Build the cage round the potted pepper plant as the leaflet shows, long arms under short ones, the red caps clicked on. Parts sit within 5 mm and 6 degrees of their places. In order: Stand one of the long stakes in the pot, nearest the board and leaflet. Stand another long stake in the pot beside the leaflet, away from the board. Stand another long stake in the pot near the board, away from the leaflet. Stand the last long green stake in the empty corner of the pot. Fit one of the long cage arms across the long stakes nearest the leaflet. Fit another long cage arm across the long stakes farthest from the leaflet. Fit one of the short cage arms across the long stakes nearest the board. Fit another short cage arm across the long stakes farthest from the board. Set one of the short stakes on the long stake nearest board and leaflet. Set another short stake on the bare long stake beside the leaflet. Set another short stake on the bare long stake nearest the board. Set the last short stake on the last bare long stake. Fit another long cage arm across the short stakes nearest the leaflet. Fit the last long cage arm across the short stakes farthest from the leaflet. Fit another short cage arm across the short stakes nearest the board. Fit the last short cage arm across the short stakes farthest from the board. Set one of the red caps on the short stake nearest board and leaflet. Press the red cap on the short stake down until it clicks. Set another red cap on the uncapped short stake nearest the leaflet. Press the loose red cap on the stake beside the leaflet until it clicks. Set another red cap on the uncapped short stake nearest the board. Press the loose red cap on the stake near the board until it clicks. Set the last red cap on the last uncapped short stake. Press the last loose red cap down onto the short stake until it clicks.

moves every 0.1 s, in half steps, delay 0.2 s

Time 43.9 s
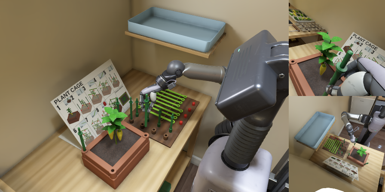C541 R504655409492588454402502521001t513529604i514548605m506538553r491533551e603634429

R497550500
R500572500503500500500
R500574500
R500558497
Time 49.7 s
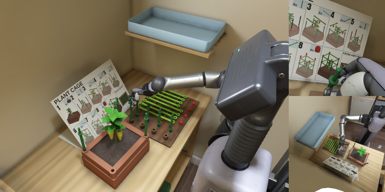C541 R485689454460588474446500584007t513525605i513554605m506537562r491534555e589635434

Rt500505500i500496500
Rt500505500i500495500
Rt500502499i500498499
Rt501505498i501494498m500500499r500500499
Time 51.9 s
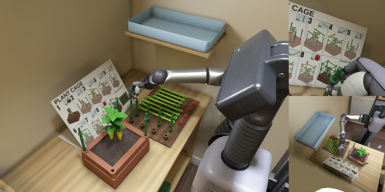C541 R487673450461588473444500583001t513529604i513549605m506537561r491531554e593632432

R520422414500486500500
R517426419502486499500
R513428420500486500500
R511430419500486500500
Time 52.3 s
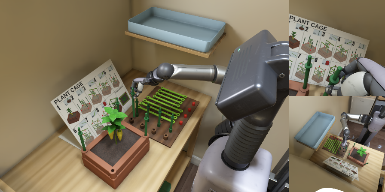C541 R490659436463588470437500578001t513529604i513549605m506537561r491531554e596631431

R510430414500486500500
R512430410500484500500
R511434409500484500500
R511438409500484500500
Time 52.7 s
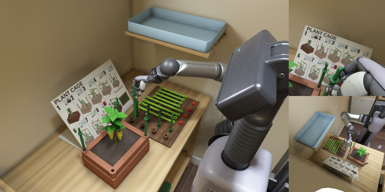C541 R492647422466588468431499572001t513529604i513549605m506537561r491531554e596628431

R503440399500484500500e468470502
R496442390500484500500
R480454380499484498500
R466472378499482498500
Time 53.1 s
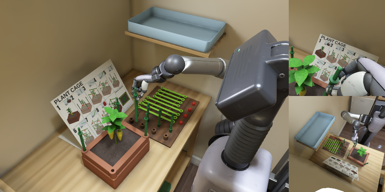C541 R494637406469588465425499566001t513529604i513549605m506537561r491531554e591622431

R449498379500482500500
R438522385500482500500
R432542393500482500500e398464485
R431556402500484500500e394480483
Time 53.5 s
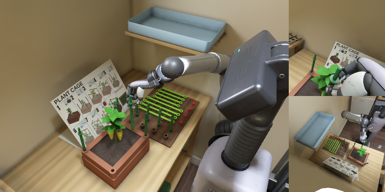C541 R488633386473588462419500558001t513529604i513549605m506537561r491531554e577613430

R436566415500484500500
R445572429498486501500
R460576447498490501500
R474574465498494501500
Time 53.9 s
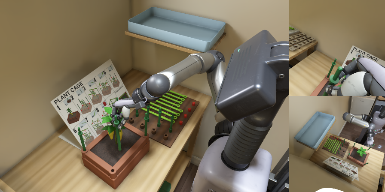C541 R477641372476589460414500551001t513529604i513549605m506537561r491531554e564610428

R486552480
hold
R499508496
hold
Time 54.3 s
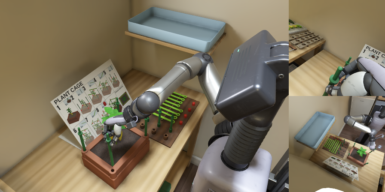C541 R472653365478588458412500547001t513529604i513549605m506537561r491531554e555612427

hold
hold
R500516497503500503500
R502532496504500505500
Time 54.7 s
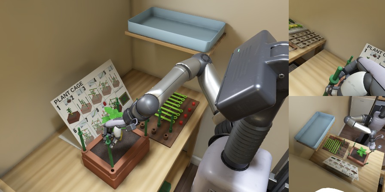C541 R472654365478588458412500547001t513529604i513549605m506537561r491531554e555612427

R502538496
R502528496
R500518497
R500514497503500500500
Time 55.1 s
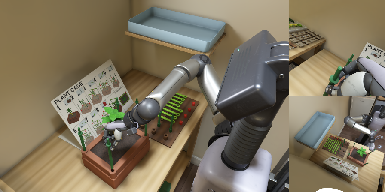C541 R472659365476588460412497547001t513529604i513549605m506537561r491531554e554614427

R500512497
R500514497
R500522497e494520505
R500534497e492526506
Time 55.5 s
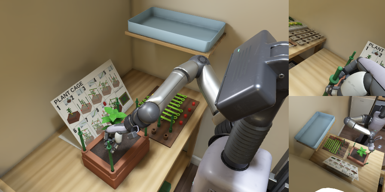C541 R472661365476589460412497547001t513529604i513549605m506537561r491531554e553615427

R499546498e491532508
R499552498e491524505
R500540497e491518502
hold
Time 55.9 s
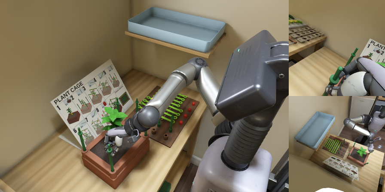C541 R472667365476589461412497547001t513529604i513549605m506537561r491531554e551619428

hold
hold
hold
R499498498t500504499i500496499r500499500
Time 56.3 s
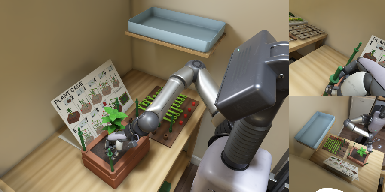C541 R472671364476589461412497547001t513529604i513549605m506537561r491531554e551620428

R499496498t500501500i500499500
R499494498t500499500i500501500r500501500
R499492498t500498500i500502500r500501500
R500490497t500497500i500503500
R500486497t500496500i499504500
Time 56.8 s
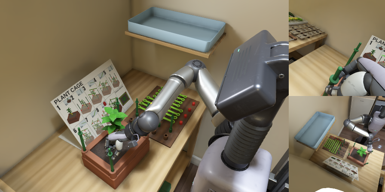C541 R472671365476589461412497547002t513529605i513550606m506537561r491530554e551620428

R500468497t500488500i499512500r500501501
R499446498t500488500i500512500m500500501r500502501
R499428498i500510500
R500426497r500502501
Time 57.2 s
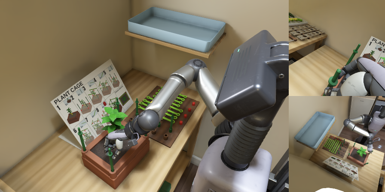C541 R472669364476589461412497547009t513524605i513554606m506537561r491531554e551619428

R502446496
hold
hold
hold
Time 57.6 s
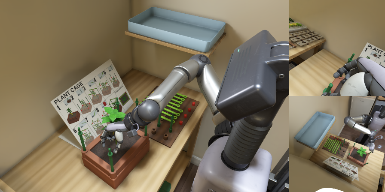C541 R472657364476589461412497547023t513515605i513564606m506537562r491533556e554613427

hold
Rt500499500i500502500
Rt500494501i501508501m499501510
Rt500485501i504516501m498509527
Rt500479499i505520499m499533540
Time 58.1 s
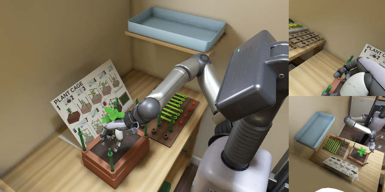C541 R472656364476589461412497547026t513513605i513567606m505536564r491534556e554613427

Rt500481498i505517498m500550533
Ri504510498m501541517
Rm502526503
Rm501511500
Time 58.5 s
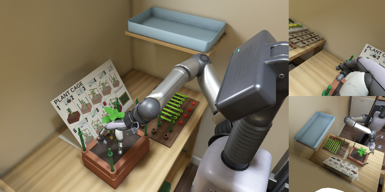C541 R472656364476589461412497547079t512491604i518588605m504579606r491534556e554613427

hold
Rm500503500
R500488500500496500500t500507501i500492501m500490500
R501466502502490499500t500511501i500488501m500488500
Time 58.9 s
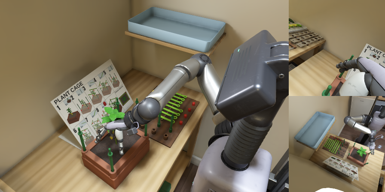C541 R472656364476589461412497547081t512490603i520589604m505589606r491534556e554613427

R505432503506482498500t500514501i500487501e525482503
R515400506507474497500t500512500i501489500m500489500e531478500
R523380510509468495500t500511500i500489500m500488500
R531372513510464497500t500513500i500490500m500488500
